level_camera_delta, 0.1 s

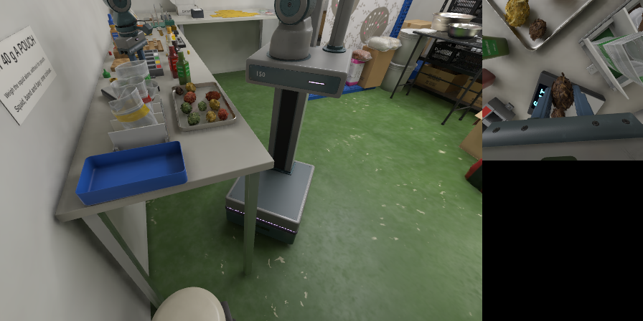R -386 296 874, 3 100 9, -25 10 -96, 34. Base. Camera 1236, 0 66 75, 100 0 0

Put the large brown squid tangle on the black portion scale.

R442513492494485502497 B500500500
